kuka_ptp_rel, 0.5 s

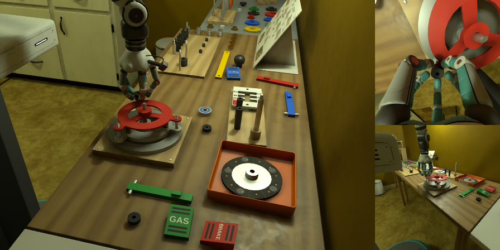R joints -33 30 125 0 25 -166, 406 230 104, 0 0 -100, -95 -32 0, 36, tips 0 -26 147, 25 -8 147, 15 21 147, -15 21 146, -25 -8 146. Torso joints 754. Camera 787 -616 613, -21 80 -56, 96 27 2

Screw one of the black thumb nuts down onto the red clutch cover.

PTP_REL {A1 -0.16, A2 0.01, A3 0.01, A4 -0.33, A5 -0.19, A6 -0.58}
GRIP(34.5)
SET_thumb({thumb_x 0.0, thumb_y 1.1, thumb_z -0.2})
SET_index({index_x -0.9, index_y 0.7, index_z -0.1})
SET_middle({middle_x -1.0, middle_y -1.6, middle_z 0.0})
SET_ring({ring_x 0.5, ring_y -1.1, ring_z 0.0})
SET_little({little_x 1.6, little_y 0.5, little_z 0.0})
